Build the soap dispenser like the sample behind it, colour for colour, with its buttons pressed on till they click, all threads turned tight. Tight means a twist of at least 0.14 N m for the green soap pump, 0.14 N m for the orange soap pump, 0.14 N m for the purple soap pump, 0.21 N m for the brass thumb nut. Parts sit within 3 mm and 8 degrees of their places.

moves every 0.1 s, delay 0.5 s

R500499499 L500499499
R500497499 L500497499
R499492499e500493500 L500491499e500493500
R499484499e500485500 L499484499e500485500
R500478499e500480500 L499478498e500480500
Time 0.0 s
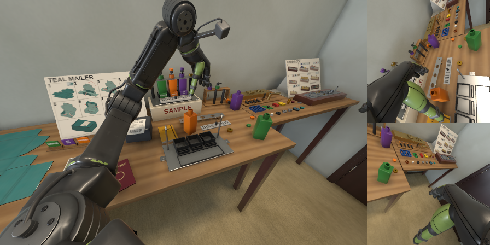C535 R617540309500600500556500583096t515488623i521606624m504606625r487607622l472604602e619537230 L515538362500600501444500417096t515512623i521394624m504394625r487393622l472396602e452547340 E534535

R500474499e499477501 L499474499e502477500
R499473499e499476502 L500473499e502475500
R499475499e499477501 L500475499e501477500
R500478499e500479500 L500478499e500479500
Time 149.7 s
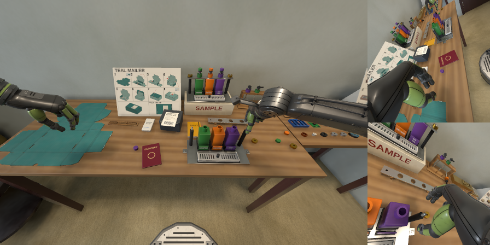C544 R573595348505600502538497592062t515509624i524586625m506585625r490541566l478539559e621542275 L400574323500600501412501453014t515468624i523439626m507439625r490460566l479461559e367552246 E500543

R503536537501492501500
R503548527501494501500
R502552517502496500500
R501549509502498500500e491522509
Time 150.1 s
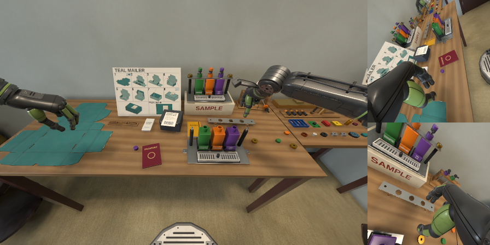C544 R574589370503600502522498597062t515508624i524586625m506586625r490541566l478539559e614540284 L400573323500600501412501453014t515468624i523439626m507439625r490460566l479461559e367552246 E500543

R501539503501499500500
R501526500
R501513499
hold
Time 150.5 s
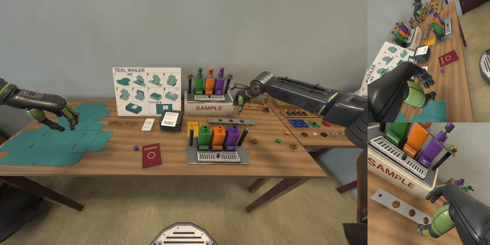C544 R575604387501600501510499600062t515508624i524586625m506586625r490541566l478539559e606548293 L400573323500600501412501453014t515468624i523439626m507439625r490460566l479461559e367552246 E500543

hold
hold
R500505499500500501500t500506500i500494500m500495500
R500511499
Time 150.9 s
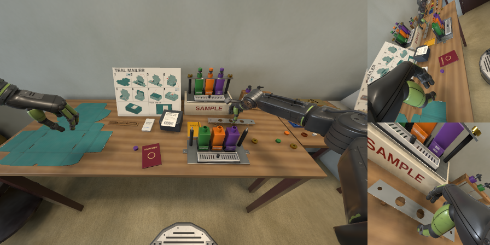C544 R575621390501600503507497600062t515508624i524586625m506586625r490541566l478539559e603556296 L400574323500600501412501453014t515468624i523439626m507439625r490460566l479461559e367552245 E500543

R500514499t500506500i500495500m500495500
R501512499t500504500i500495500m500495500
R501507499t500504500i500495500m500495500
Rt499503500i500495500m500495500
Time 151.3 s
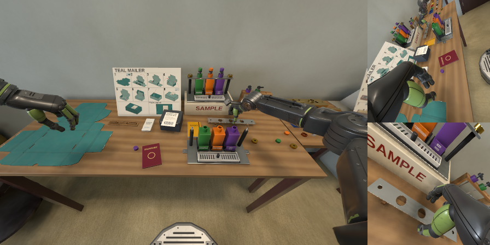C544 R575622390501600503507497600062t515508624i524586625m506586625r490541566l478539559e603556296 L400574323500600501412501453014t515468624i523439626m507439625r490460566l479461559e367552246 E500543

Rt499504500i500495500m500496500
Rt500504500i500496500m500496500
Rt500504500i500501500m500496500
Rt500499500i500501500m500495500
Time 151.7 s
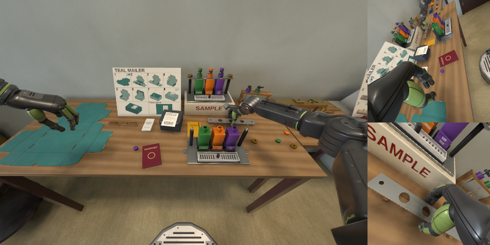C544 R575628390501600503507497600048t516515624i524578625m506578625r490541566l478539559e602559296 L400574323500600501412501453014t515468624i523439626m507439625r490460566l479461559e367552246 E500543

Rt501507499i500496499m500497499
Rt501517497i499491499m500494498r500500497l501501498
Rt502525494i499488498m500491497
Rt502523494i499490498r500500497l501500497
R500498499t502523494i499488497m499489496r500500497l500500498
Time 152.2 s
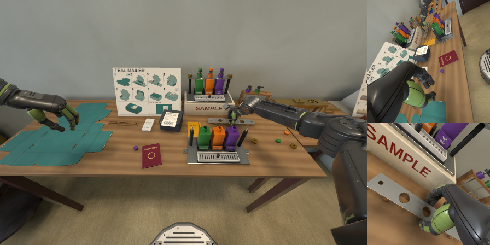C544 R575628390501600503507497600040t515519624i524574625m506573625r490541566l478539559e602559296 L400574323500600501412501453014t515468624i523439626m507439625r490460566l479461559e367552246 E500543

R500491499l500500498
R499482497r500500497l500500498
R493471488
R485463478500499500500m500489497r500501497l500501498e512477490
R478462469
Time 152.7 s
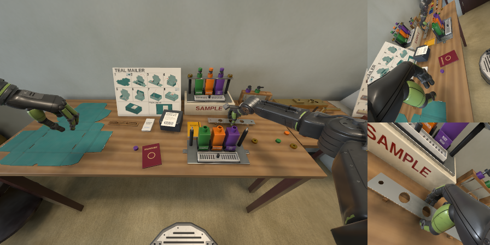C544 R575628390501600503507497600036t515521624i524572625m507572625r490541563l479540557e602559296 L400574323500600501412501453014t515468624i523439626m507439625r490460566l479461559e367552246 E500543

R474465462499499500500r500501498l500501498
R472466460499498500500
R471468460r499501498l500501498
R470468459
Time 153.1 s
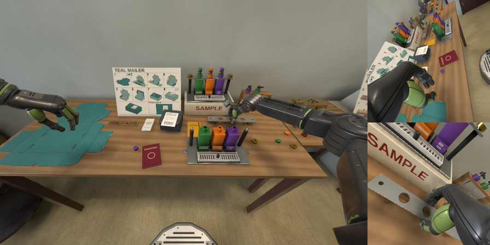C544 R574622388501600503507497600036t515520624i524572625m506572625r490540560l479540554e604556295 L400574323500600501412501453014t515468624i523439626m507439625r490460566l479461559e367552245 E500543

R470468459500498501500e502481494
R471470460
R473474462499498500500
R479486469
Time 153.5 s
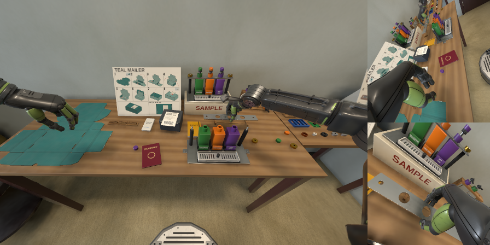C544 R562606373501600503505497600036t515520624i524572625m506572625r490541557l478541552e610547289 L400573323500600501411501453014t515468624i523439626m507439625r490460566l479461559e367552246 E500543

R485497478
R491507488
R497512495
R500509498
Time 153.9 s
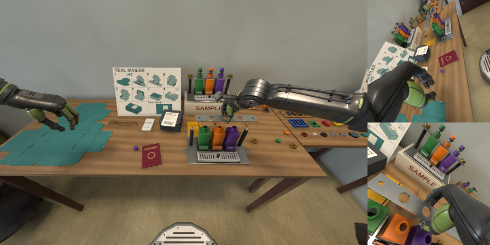C544 R551594359500600504503496600036t515520624i524572625m506572625r490542556l478542551e612540286 L400573323500600501412501453014t515468624i523439626m507439625r490460566l479461559e367552246 E500543

hold
hold
hold
R502501499
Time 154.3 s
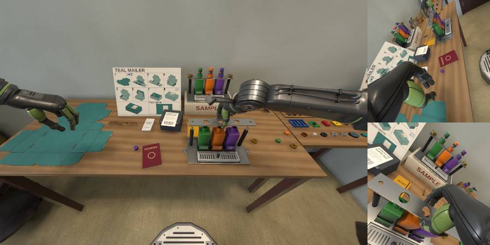C544 R542591347500600503502497600036t515520624i524572625m506572625r490542556l478542551e611538287 L400573323500600501412501453014t515468624i523439626m507439625r490460566l479461559e367552246 E500543

R502503499
R502505499
R502505499500500501500
R501504499
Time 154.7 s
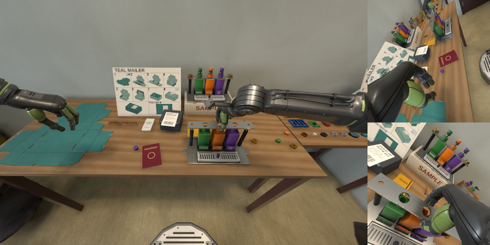C544 R541593347500600503502497600036t515520624i524572625m506572625r490542556l478542551e611539287 L400573323500600501412501453014t515468624i523439626m507439625r490460566l479461559e367552246 E500543

R501503499
R501503499
R501502499
hold
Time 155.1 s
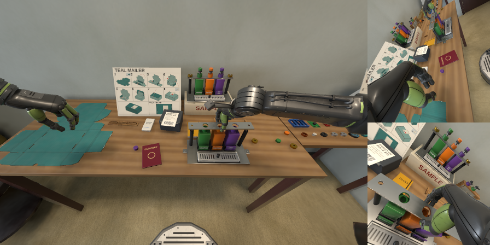C544 R542595347500600503502497600036t515520624i524572625m506572625r490542556l478542551e611540287 L400573323500600501412501453014t515468624i523439626m507439625r490460566l479461559e367552246 E500543

hold
hold
R500501499
R500503499
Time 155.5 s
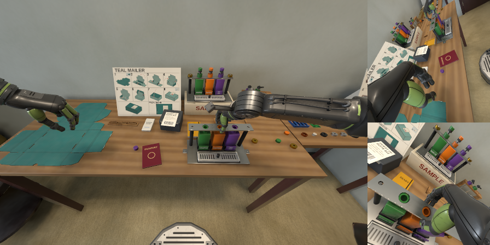C544 R542597347499600502502498600036t515520624i524572625m506572625r490542556l478542551e611542287 L400573323500600501412501453014t515468624i523439626m507439625r490460566l479461559e367552246 E500543

R501504499
R501503498
hold
R501499499
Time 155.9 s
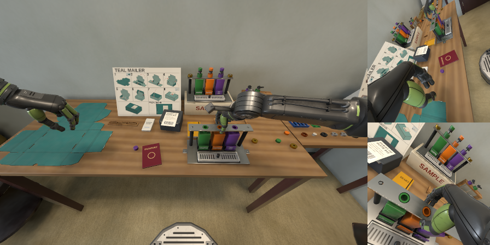C544 R542598347499600502502498600036t515520624i524572625m506572625r490542556l478542551e611542287 L400573323500600501412501453014t515468624i523439626m507439625r490460566l479461559e367552246 E500543

hold
hold
R501500499t501512498i499494499m500494499
Rt499500500i500499500m500499500
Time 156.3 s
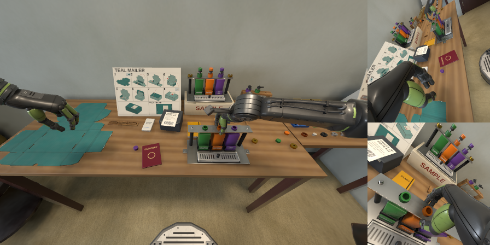C544 R542600346499600502502498600036t515520624i524572625m506572625r490542556l478542551e611543288 L400573323500600501412501453014t515468624i523439626m507439625r490460566l479461559e367552246 E500543

R501500499t500498500i500502500m500502500
R501500499t500496500i500504500m500504500
R501500499t500493500i500509500m500508500r500499502l500499501
Rt500494500i500507500r500498506l501497503
Rr500499505l501498505
hold
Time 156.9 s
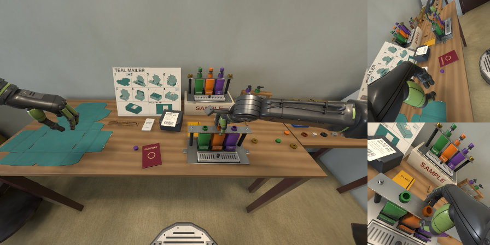C544 R542600346500600502502498600038t515519624i524572625m507573625r490542556l478542551e611543288 L400573323500600501412501453014t515468624i523439626m507439625r490460566l479461559e367552246 E500543

Rr500500502l500500502
Rr500500502l500501503
Rr500500502
Rr500500502l500500502
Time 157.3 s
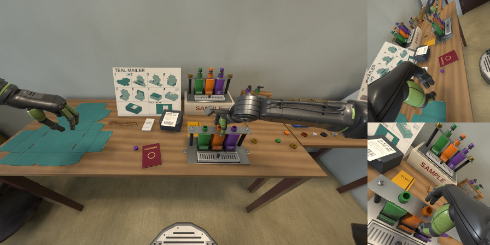C544 R542600347499600503502497600053t515512624i524581625m507581626r490540560l478539553e611543288 L400573323500600501412501453014t515468624i523439626m507439625r490460566l479461559e367552246 E500543

R501498499r500500502
R502492499r500500502l501500501e499493499
R504484499500499500500r500500502l501500501
R515480501500495500500
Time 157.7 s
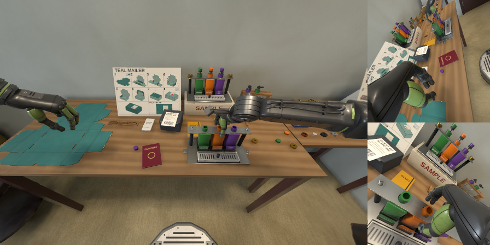C544 R542600347499600502502498600054t515512624i524581625m507581626r490540562l478539556e611543288 L400573323500600501412501453014t515468624i523439626m507439625r490460566l479461559e367552246 E500543

R529480503500490500500l500499501
R545484504500485500500
R556490505500482500500
R560495506500480500500
R560501506499479499500
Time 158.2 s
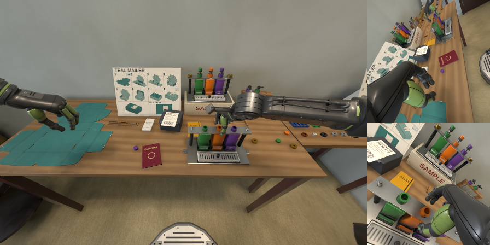C544 R542597346499600502501498600054t515512624i524581625m507581626r490540565l479540559e612541287 L400574323500600501412501453014t515468624i523439626m507439625r490460566l479461559e367552246 E500543

R558511506499480499500e512509476
R554521506500481499500
R545534505500484499500
R534545503500488499500
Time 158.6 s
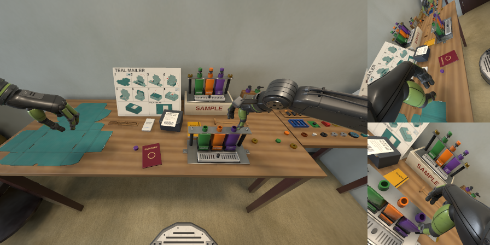C544 R560591348499600502481498598054t515512624i524581625m507581626r490540566l478539560e623543273 L401573323500600501412501453014t515468624i523439626m507439625r490460566l479461559e367552246 E500543

R522550501501492499500
R513549500501495500500
R506538500500497500500
R502525499
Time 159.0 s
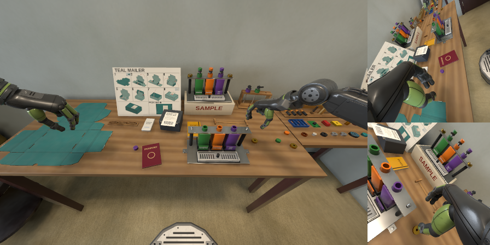C544 R585595351500600500453499588054t515512624i524581625m507581626r490540566l478539560e629548262 L400573323500600501411501453014t515468624i523439626m507439625r490460566l479461559e367552246 E500543

R500511499
R500502499
hold
hold
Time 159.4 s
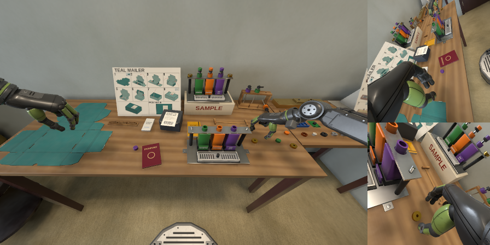C544 R596614352500600500442500582054t515512624i524581625m507581626r490540566l478539560e629555262 L400573323500600501412501453014t515468624i523439626m507439625r490460566l479461559e367552246 E500543

hold
hold
hold
R499498499
hold
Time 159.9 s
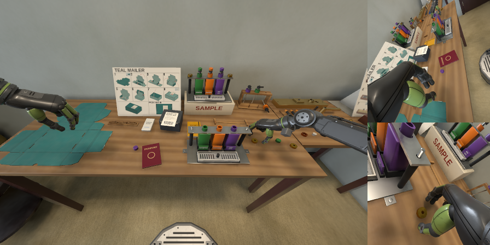C544 R597624352500600500441500581054t515512624i524581625m507581626r490540566l478539560e628557263 L400573323500600501412501453014t515468624i523439626m507439625r490460566l479461559e367552246 E500543

R500499499
hold
R500500499t500505500i500495500m500495500
R500505500e499499503
R501510500t500505500i500495500m500495500e499499502
R501513500501500500500t500504500i500495500m500495500
R500513499t500504500i500495500m500495500
R500507499t500504500i500495500m500494500
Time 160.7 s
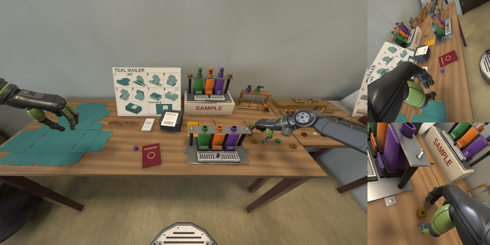C544 R597623352500600500441500581054t515512624i524581625m507581626r490540566l478539560e628557263 L400573323500600501412501453014t515468624i523439626m507439625r490460566l479461559e367552246 E500543

R500501499t500504500i500495500m500494500
Rt500504500i500495500m500494500
Rt500505500i500495500m500494500
Rt500505500i500495500m500494500
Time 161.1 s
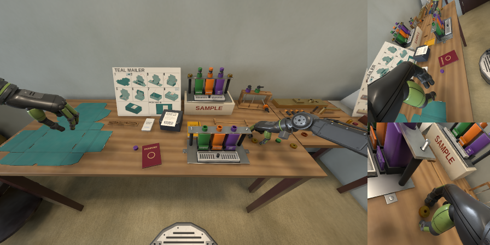C544 R597627352500600501441500581042t515517624i524575625m506575626r490540566l478539560e628557264 L400573323500600501412500453014t515468624i523439626m507439625r490460566l479461559e367552246 E500543

Rt500505500i500495500m500494500
Rt500501500i500495500m500499500
Rt500506499i499498500m500497499
Rt501515496i499496498m499493497r500500498l501501498
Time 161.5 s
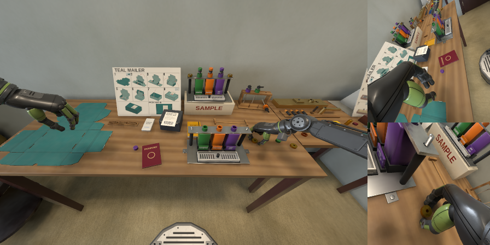C544 R597630352500600501441500581029t515523624i524567625m506566626r490540566l478539560e628558265 L400573323500600501412501453014t515468624i523439626m507439625r490460566l479461559e367552246 E500543

Rt502518495i499494497m499492496r500500497
Rr500500497l501500497
Rt501516496i499492498m500491496r500500497l501500497
R500497499t501516496r500500497
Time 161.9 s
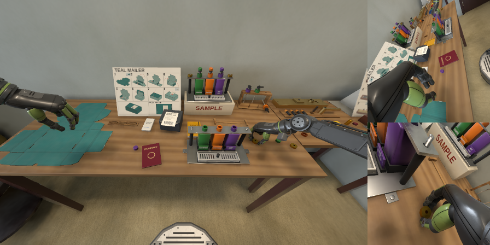C544 R597629352500600501441500581024t515524625i524563626m507563626r490540566l478539560e628558265 L400573323500600501412501453014t515468624i523439626m507439625r490460566l479461559e367552246 E500543

R500488499t501517496m500490497r500500497l500500498
R499477499500499500500i498492498r500500497l500500498
R496461498500496500500t501518495m500490496l500500498
R492448497500491500500t501519494i498491497m500489495r500501497l500501498
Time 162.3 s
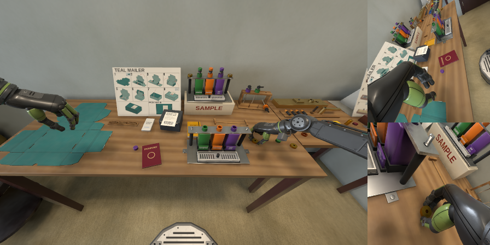C544 R597630352500600501441500581022t515526624i524563625m506563625r490540563l479539557e627558265 L400573323500600501412501453014t515468624i523439626m507439625r490460566l479461559e367552246 E500543

R485447495500483500500t501521494i498490497m499488495l500501498
R478455493500475500500t501523493i498489497e495488510
R474462492500471500500r500501499l500501499e492488517
R472466492500469500500l500501499
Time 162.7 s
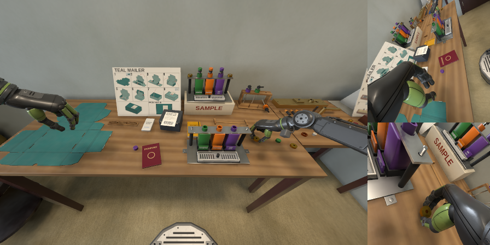C544 R596623352500600501440500580022t515526625i524563625m506562626r490540560l479540554e628556264 L400573323500600501412500453014t515468624i523439626m507439625r490460566l479461559e367552246 E500543

R472470492499468500500r500501499
R473472492499469500500
R477482492500474500500
R483493494500481500500r499501499
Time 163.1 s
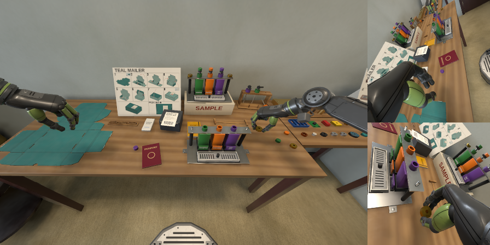C544 R589602350500600501419499559021t515526624i524563626m505562626r490541557l478541552e628552265 L400573323500600501412501453014t515468624i523439626m507439625r490460566l479461559e367552246 E500543

R491505496499489500500
R497511498
R500509499500499500500e500499499
Re500497499
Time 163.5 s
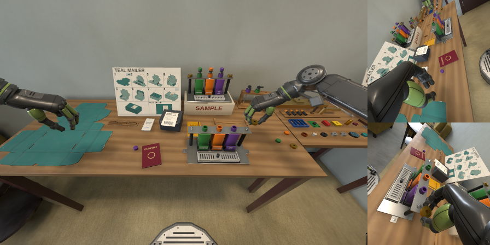C544 R577590347500600501401500516021t514526624i524563626m505562626r490542556l478542551e622548274 L400573323500600501412500453014t515468624i523439626m507439625r490460566l479461559e367552246 E500543

hold
hold
R500501499
R499503499500501501500
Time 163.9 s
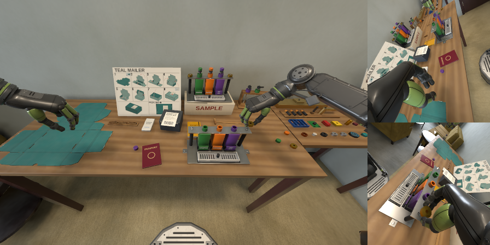C544 R573592346500600500400500502021t514526624i524563626m505562626r490543556l478542551e619549279 L400573323500600501412501453014t515468624i523439626m507439625r490460566l479461559e367552246 E500543

R499504499
R500504499
R501504499
R501504499
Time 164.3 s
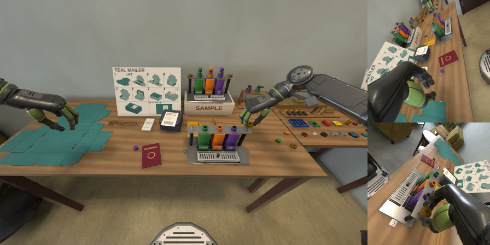C544 R573593346500600500400500502021t514526624i524563626m505562626r489543556l478542551e619548279 L400573323500600501412501453014t515468624i523439626m507439625r490460566l479461559e367552246 E500543

R500505499
R500506499
R501504499
hold
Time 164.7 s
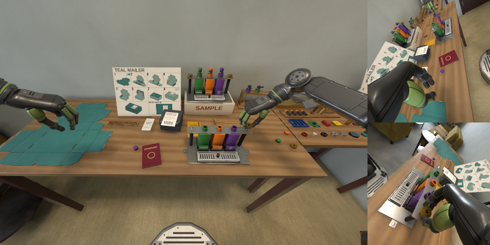C544 R573595346499600500400499503021t514526624i524563626m505562626r489543556l478542551e620549278 L400573323500600501412501453014t515468624i523439626m507439625r490460566l479461559e367552246 E500543

hold
R502500499500521499500t503527491i498487495m500486493
R502500499500541499500t503529490i498486495m500485493
R502499498500546500500
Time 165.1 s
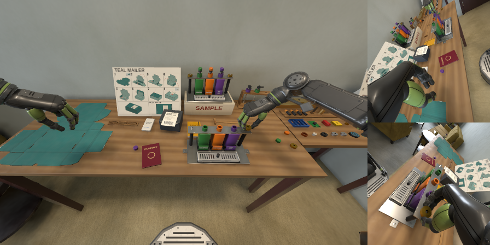C544 R573598346499600500400499503021t514526624i524563626m505562626r489543556l478542551e620550278 L400573323500600501412501453014t515468624i523439626m507439625r490460566l479461559e367552246 E500543

R502500498500545500500e514494472
R502500498500543500500
R501499498500542500500
R501500498500541500500
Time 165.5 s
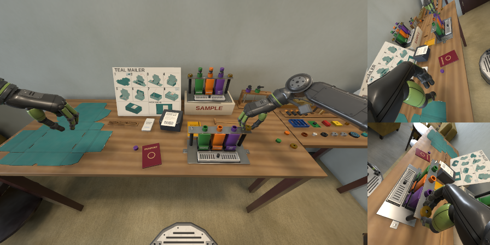C544 R573598346500600500403500523020t514527624i524563625m505562626r489543556l478542551e622550276 L400573323500600501412501453014t515468624i523439626m507439625r490460566l479461559e367552246 E500543

R501500498500540500500
R500500497500540500500
R500500498500544500500t506527490i497485494
R500500498500548500500
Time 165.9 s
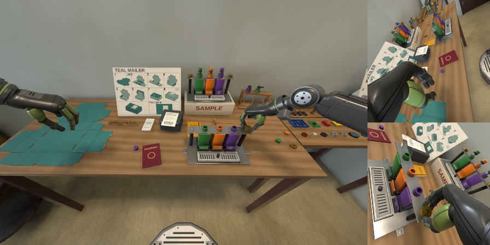C544 R573598346501600500432500573020t513528624i524563625m505562626r489543556l478542551e628548265 L400573323500600501412501453014t515468624i523439626m507439625r490460566l479461559e367552246 E500543

R500499498500550500500
R499499498500550499500
R499500499499550499500e469489541
R499499499499551500500
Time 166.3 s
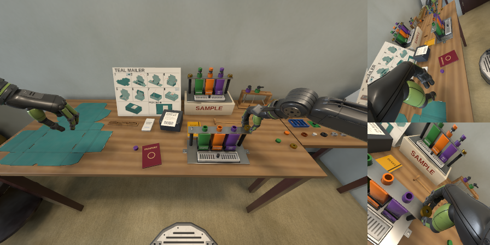C544 R573598346500600500493500600020t513528624i524563625m505562626r489543556l478542551e627547264 L400573323500600501412501453014t515468624i523439626m507439625r490460566l479461559e367552246 E500543

R499499499500551500500e465490535
R499500499500550500500e462478530
R499499499499550500500e459468525
R499499500499550500500e460472521
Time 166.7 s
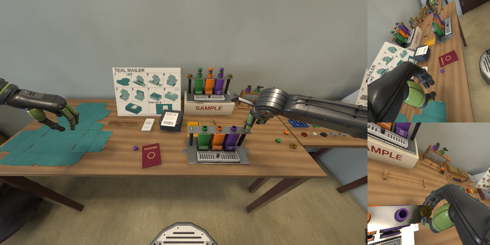C544 R573598346500600501555499584020t514528624i525563625m505562626r489543556l478542551e620545277 L400573323500600501412500453014t515468624i523439626m507439625r490460566l479461559e367552246 E500543

R499499500500536499500e472483513
hold
R500499500500503500500
R500499500500501501500
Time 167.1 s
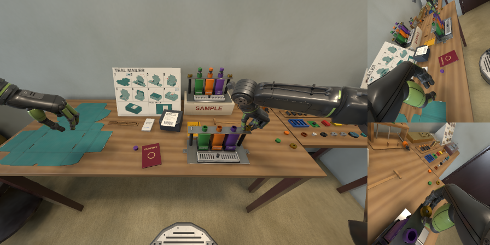C544 R573598346500600500599500514020t513528624i525563625m505562626r489543556l478542551e606539292 L400573323500600501412501453014t515468624i523439626m507439625r490460566l479461559e367552246 E500543

Rt507527491m500484493
Rt506525492i497486495m500486494
R499498500t503511497i498493498m500493497
R499497500501499500500t499500500i500501500m500501500
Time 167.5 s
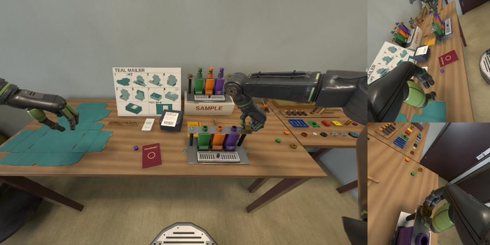C544 R573598346501600500596499473020t513528624i525563625m505562626r489543556l478542551e595531297 L400573323500600501412501453014t515468624i523439626m507439625r490460566l479461559e367552246 E500543

R500494500501484500500t499498500i500502500m500502500
R500491500500464500500t500496500i500504500m500504500
R500492499500452501500t501493500i500507500m500508499r500498502l500499501
R501496498500449501500t501495500i499506500m500508499r500498506l500499503e529495474
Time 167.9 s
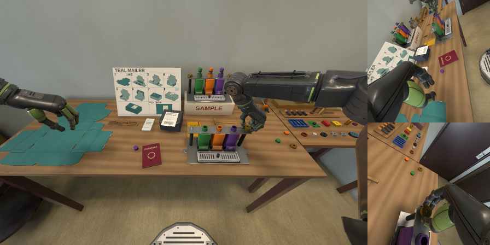C544 R573598346500600500596500472020t514528624i525563625m506562626r489543556l478542551e595531297 L400573323500600501412501453014t515468624i523439626m507439625r490460566l479461559e367552246 E500543

R501499498500449500500t501498500m501504499r500500505e531499471
R501500499500449500500t501501500r500500503l501499505
R501500499500449500500r500500502e535511464
R501499499501449500500m500499500r500500502l500500503
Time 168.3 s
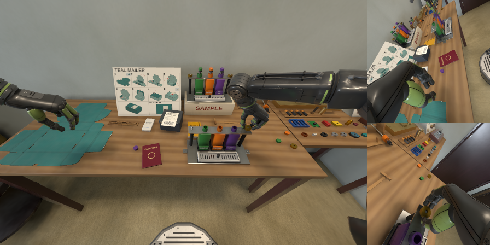C544 R573596346500600500600500508028t513524624i525567625m506567626r489542556l478542551e599529294 L400574323500600501411501453014t515468624i523439626m507439625r490460566l479461559e367552246 E500543

R501499498500451500500r500500502l500500502
R501499499500454501500r500500502e522517470
R502499499500457501500r500500502
R502499499500461500500l501500501
